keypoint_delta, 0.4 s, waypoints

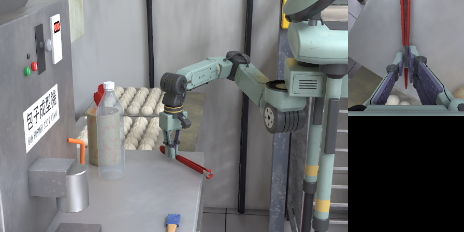R -6 733 1867, -2 100 2, -79 0 -61, 9. Camera 763, 0 31 95, 100 0 0

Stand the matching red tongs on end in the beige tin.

R501377480426482553441482550
